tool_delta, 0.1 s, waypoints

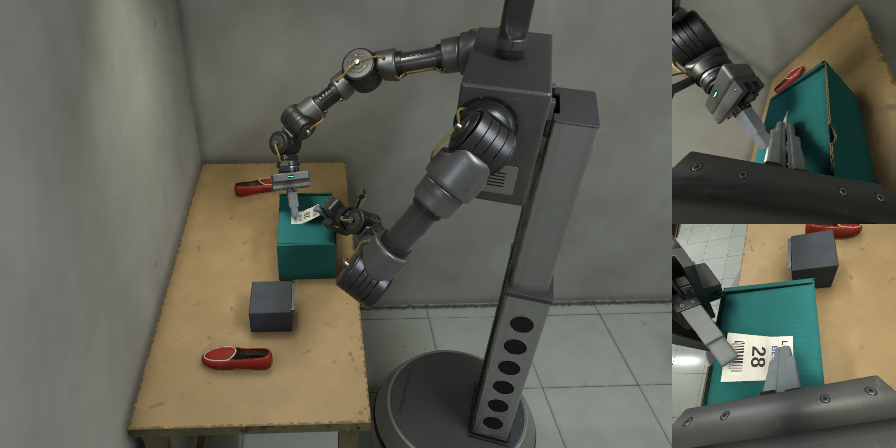R -114 1012 1380, 14 78 -60, -97 0 -23, 0. L -42 1000 1379, -59 32 74, 50 87 2, 0. Base. Camera 1158, 0 61 80, 100 -1 0

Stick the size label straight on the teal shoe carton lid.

R498500503499500501501 L500500500500499500499 B500500500
